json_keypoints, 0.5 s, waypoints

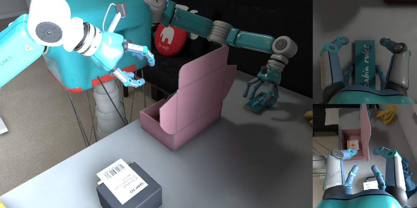R 512 -143 314, 14 75 -65, 71 -53 -46, 52, tips 0 -33 123, 33 0 123, 0 33 123, -33 0 123. L 584 348 33, 2 -54 -84, -68 -63 38, 93, tips 0 52 123, 54 0 123, 0 -54 123, -53 0 123. Camera 926 -427 575, -63 50 -59, 64 77 -2
{"right": {"points": [495.0, -232.7, 392.1, 486.1, -123.9, 330.4, 537.6, -162.3, 297.5], "thumb": [0.0, -32.8, 123.2], "index": [32.7, 0.0, 123.0], "middle": [0.0, 32.7, 123.0], "ring": [-32.7, 0.0, 123.0]}, "left": {"points": [580.8, 412.5, 134.4, 545.4, 312.8, 54.6, 622.1, 383.3, 11.9], "thumb": [0.0, 51.7, 123.3], "index": [54.3, 0.0, 123.2], "middle": [0.0, -54.3, 123.2], "ring": [-53.2, 0.0, 123.4]}}

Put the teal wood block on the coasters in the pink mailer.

{"right": {"points": [494.7, -232.5, 392.2, 486.1, -123.9, 330.5, 537.5, -162.2, 297.8], "index": [32.2, 0.0, 123.2], "middle": [0.0, 32.2, 123.2], "ring": [-32.2, 0.0, 123.2]}, "left": {"points": [581.0, 412.8, 132.2, 551.6, 318.2, 49.2, 616.5, 378.5, 12.7], "thumb": [0.0, 41.4, 123.2], "index": [36.2, 0.0, 123.1], "middle": [0.0, -47.7, 123.3], "ring": [-47.7, 0.0, 123.5]}}
